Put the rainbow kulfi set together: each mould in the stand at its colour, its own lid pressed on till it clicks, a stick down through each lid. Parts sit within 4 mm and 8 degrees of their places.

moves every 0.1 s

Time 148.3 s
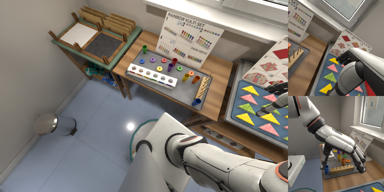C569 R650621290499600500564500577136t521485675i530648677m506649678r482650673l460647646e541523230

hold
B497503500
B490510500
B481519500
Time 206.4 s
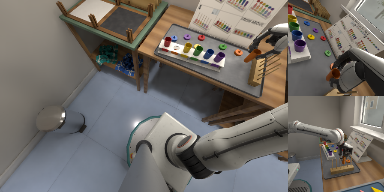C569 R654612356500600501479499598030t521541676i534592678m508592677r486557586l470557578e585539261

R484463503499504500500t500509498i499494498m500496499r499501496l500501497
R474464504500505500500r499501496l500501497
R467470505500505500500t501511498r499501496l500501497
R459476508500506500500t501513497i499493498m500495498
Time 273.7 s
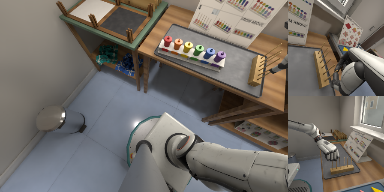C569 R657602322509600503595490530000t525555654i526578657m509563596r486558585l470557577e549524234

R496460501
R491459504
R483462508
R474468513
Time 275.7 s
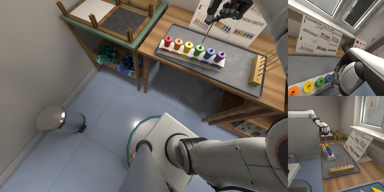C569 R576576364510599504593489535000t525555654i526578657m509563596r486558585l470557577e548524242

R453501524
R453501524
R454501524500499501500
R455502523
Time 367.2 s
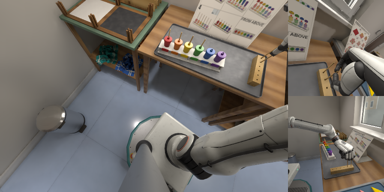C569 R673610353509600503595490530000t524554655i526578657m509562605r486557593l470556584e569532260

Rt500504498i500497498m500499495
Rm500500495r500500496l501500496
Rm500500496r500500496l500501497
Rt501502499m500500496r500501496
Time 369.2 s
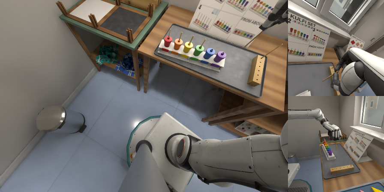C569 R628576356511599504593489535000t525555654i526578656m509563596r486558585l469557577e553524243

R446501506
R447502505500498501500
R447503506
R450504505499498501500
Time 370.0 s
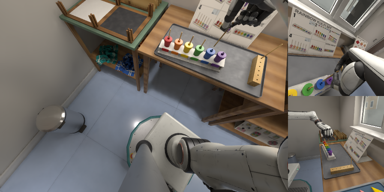C569 R594580360510599504592489538000t525555654i526578656m509563596r486558585l469557577e549524237

hold
hold
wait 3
R501500499
hold
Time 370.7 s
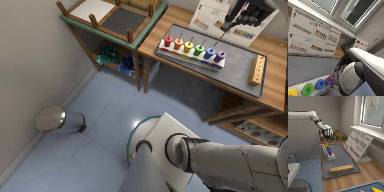C569 R594580360509599504592490538000t525555654i526578656m509563596r486558585l469557577e549524237

hold
hold
R500502497
R500504496
R501505496
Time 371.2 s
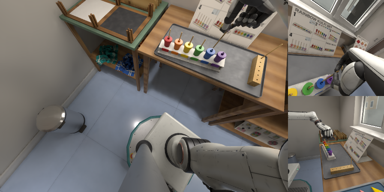C569 R594582359509599504592490538000t525555654i526578656m509563596r486558585l469557577e549524237

R501505496
R501505497
R500504498
R500505499
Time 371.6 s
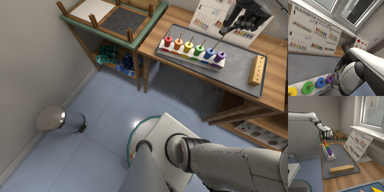C569 R595584359509599504592490538000t525555654i526578656m509563596r486558585l469557577e549524236

R500505499
R501503499
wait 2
R500499499
R500500499
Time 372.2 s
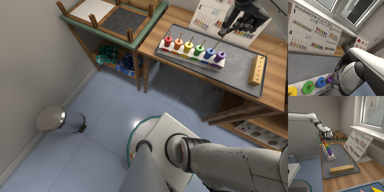C569 R595585359509599504592490538000t525555654i526578656m509563596r486558585l469557577e549524236

R500505499
R500511500499500500500
R500518501
R499523501499500500500
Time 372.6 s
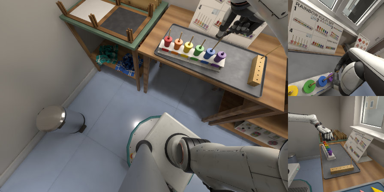C569 R595590359509600503592490538000t525555654i526578656m509563596r486558585l469557577e549524237

R499525501499500499500
R500525500498500499500
R500523500
R500519499
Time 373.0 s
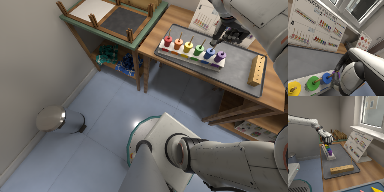C569 R594601359510599500592490538000t525555654i526578656m509563596r486558585l469557577e549524240

R500513499
R500508499
R500503499
hold
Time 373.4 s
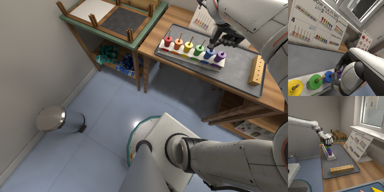C569 R594605359510599501592490538000t525555654i526578656m509563596r486558585l469557577e549524241

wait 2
R501499499t500501500i500499500
R501498499t500499500i500499500
Ri500501500
R500497499t500498500i500502500
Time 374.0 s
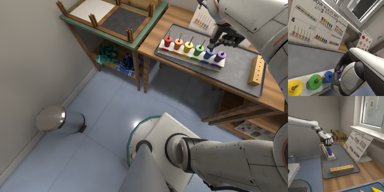C569 R594605359510599501592490538000t524553655i526578656m509563596r486558585l469557577e549524241

R500487499t500498500i499503500
R502476500t500497500i499503500
R511473499500499500500t500493500i499508500m500500503r500500503l500500502
R522477498500497500500m500498505
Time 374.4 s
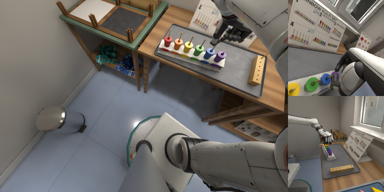C569 R596597359511599501592490539002t524549655i525583656m509563597r486558586l469557578e549524239

R537484498500495500500m500498506r500500503l500500504
R549489498501493500500t500498500i500502500m499499505r500500503
R556493497501491500500r500500503
R557495497502490500500m500501503r500500503l501500502
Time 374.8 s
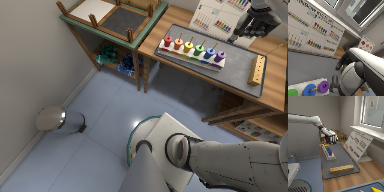C569 R612593359510600501588491547008t524545654i525588657m509561603r486558590l469557582e551524239

R557497497502490500500m500501502r500500503
R556498497502490499500r500499502l501499501
R557499497502489499500r500499502l500499501
R557499497502489499500
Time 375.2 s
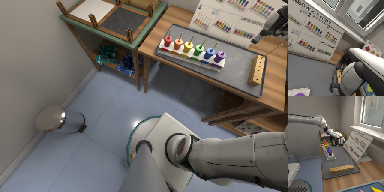C569 R636592359508600503579492560009t524545654i525589657m509562605r486557593l470556583e556525245

R557499497502490499500l501499501
R556500497502490499500
R556502497502491500500
R553504497502492500500
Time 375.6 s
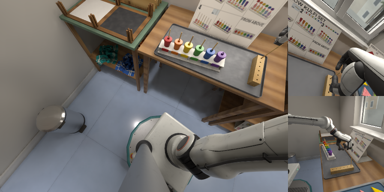C569 R663592358506600506567492574009t524545654i525589657m509562605r486557594l470555585e568528253

R544508497502493499500
R532510498502495499500
R517507499
R506502499501499499500
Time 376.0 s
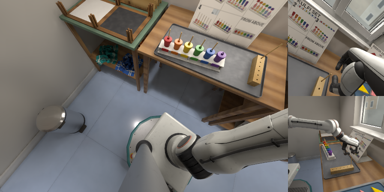C569 R676597356505600507561491579009t524545654i525589657m509562605r486557594l470555585e577534256

R499499500
hold
hold
hold
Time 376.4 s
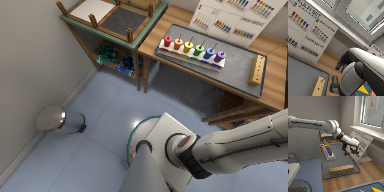C569 R677598360506599508561490579009t524545654i525589657m509562605r486557594l470555585e577535260

hold
R498499500
hold
hold
hold
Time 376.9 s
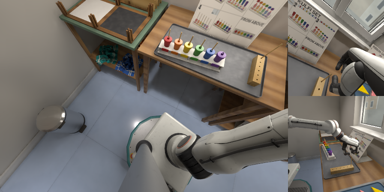C569 R677598360506599508561490579009t524545654i525589657m509562605r486557594l470555585e577535260

R499506503t500501500i500499500
R499513506t500504498i500496498m500500499r500500498l500500499
R499518505t500502500i500498500m500500501r500500499l500501500
R499517501t500502499i500498499m500501500
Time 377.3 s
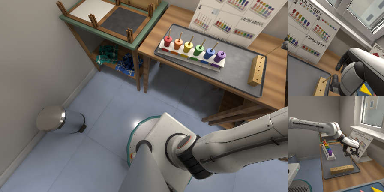C569 R676603362506600508561490579006t524547653i525587656m509561605r486557593l470555584e578536261

R499516499t501507498i501493497m500500497r500501497l500501498
R500514499t500498500i500500501m500500501r500500501l500499500
R500510499t500503499i500496499m500500499r500500499l501499499
R500506499t499498502i499501502m500501502r500500502l501499502
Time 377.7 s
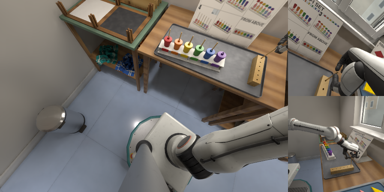C569 R676609362506600508561490579003t525549653i525585656m509561604r486557593l469556584e578536261

Rt500502500i500497499m500501500r500501500l501500500
Rt500498501i500501501m500500502r500500501l500500501
R499499499t500499501
hold
Rt500502501i500498501
Rt500505500i500495500
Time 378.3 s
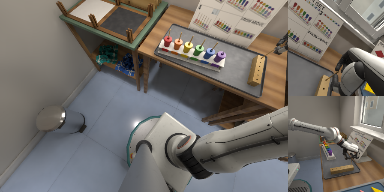C569 R676610362506599508561490579003t524549655i526584657m509562605r486557594l470555585e578536261

Rt500505500
Rt500504500i501494500
Rt500503500i501495500
Rt500503500i501495500
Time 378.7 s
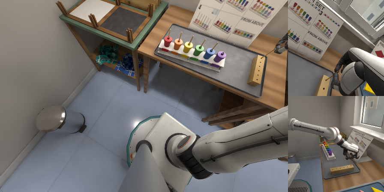C569 R676610362506599508561490579000t524554655i526578657m509562605r486557594l470555585e578536261

Rt500500499i500499499
Rt500501498i500498498m500500496r500501497l501501497
Rm500499495r500500496l501501496
Rt500504499i500497499m500500495r500500496
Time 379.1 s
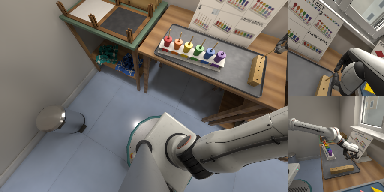C569 R676610362506599508561490579000t524554654i526577657m509562603r486558592l470556583e578536261

Rm500500496r500500496l500500496
Rm500500496r500501496l500501497
Rt501503499m500501497l500501497
R500497499m500501498r499501498
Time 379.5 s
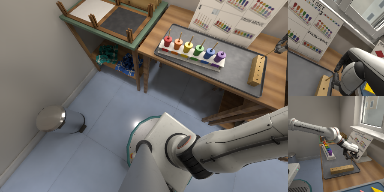C569 R676610362506599508561490579000t524555654i526577657m509562597r486558586l470557578e578536261

R500486499
R499473499500501500500
R496462499
R492458499500502500500
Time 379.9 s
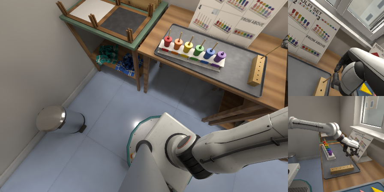C569 R675599359506599508561490579000t524555655i526577657m509562596r486558585l469557577e577534257

R484459499500504500500
R474464498500506500500
R463470497499507500500
R455475496499508500500
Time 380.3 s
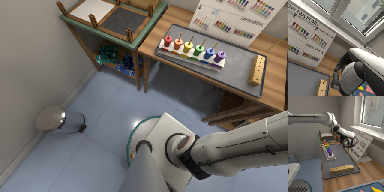C569 R665583358507599508567490573000t524555655i526577657m509562596r486558585l469557577e569530252

R450483496499509500500
R447489496499509501500
R446494496499509501500
R446496496499509501500
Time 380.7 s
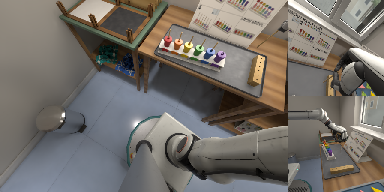C569 R645577357508599507577489563000t524555655i526577657m509562596r486558585l469557577e557525244

R446499496499509501500
R445501496499509501500
R446503495499508501500
R449505495499507501500
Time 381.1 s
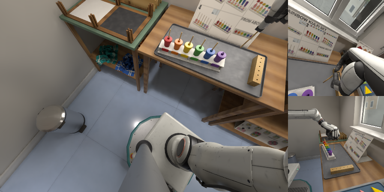C569 R622577356510599506585489551000t524555655i526577657m509562596r486558585l469557577e550524235

R457508496498505501500
R469510498498504502500
R483508499
hold
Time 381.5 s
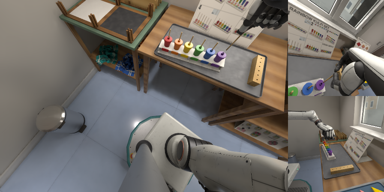C569 R609579355510599505588489545000t524555655i526577657m509562596r486558585l469557577e548524232

R500501499
hold
R500500499500500500500
hold
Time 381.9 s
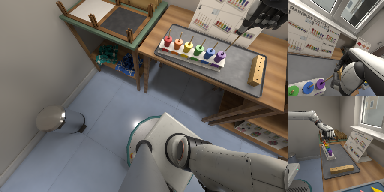C569 R608580354509600504589490546000t524555655i526577657m509562596r486558585l469557577e548524232

R500503499
R501508500
R502510500
R501507500
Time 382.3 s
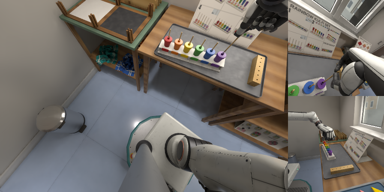C569 R608582355509600504588490546000t524555655i526577657m509562596r486558585l469557577e549524233

R500506499
R500506499
R501504499
hold
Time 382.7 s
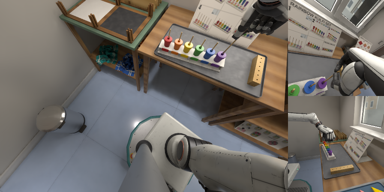C569 R608585355509600504588490546000t524555655i526577657m509562596r486558585l469557577e549524233

hold
hold
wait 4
R500505499
R500511498
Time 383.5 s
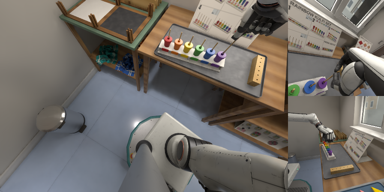C569 R608587355509600504588490546000t524555655i526577657m509562596r486558585l469557577e549524233

R500518498
R499522498501500499500
R499526498
R499526499501500499500
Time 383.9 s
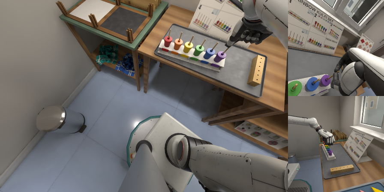C569 R608597354510599505588489546000t524555655i526577657m509562596r486558585l469557577e548524232

R499523499501500499500
R499518499
R500513499
R500508499
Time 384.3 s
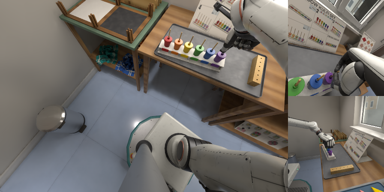C569 R608605354511599505588488546000t524555655i526577657m509562596r486558585l469557577e549524233

hold
R500500499
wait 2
R501500499t500502500
Rt500501500i500499500
Rt500499500i500501500
R500499499
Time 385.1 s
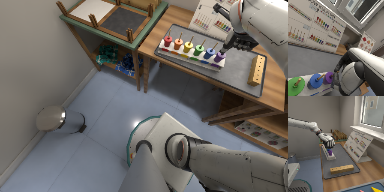C569 R608605354511599506588488546000t524554655i526578657m509562596r486558585l469557577e549524233

R500490499t500498500i500502500
R500478499t500497500i499503500
R501464499t500494500i499507500m500500502r500500501l500500501
R501457497t500489500i498511499m500499504r500500503l500499502
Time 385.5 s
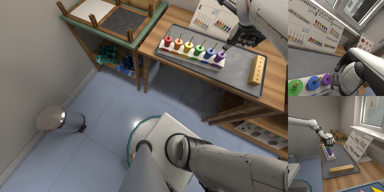C569 R608597354511599506588488545001t524550655i525582657m509562597r486558586l469557577e548524232

R502453493t500490500i499511499m500498505r500498504
R504456488t500494500m499499505r500498504l500500502
R506462482499500501500m499501505r500500503l501500502
R508471476r500500503l501500502
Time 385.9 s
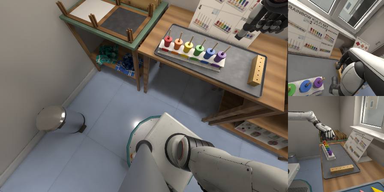C569 R609579349510599506588488546015t524541655i524593656m509561603r486556590l469557580e547524227

R510482471499500501500r500500503l501500502
R510493469i500499500m500500501r500501503l500500502
R508504475l500500502
R505511483
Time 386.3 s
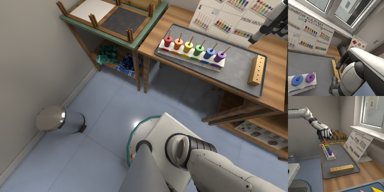C569 R613574339509599505588489546015t524541655i525593657m509562605r486557594l469557583e543525219

R502509492l501499501
R501503497l501499501
Rl501499501
hold
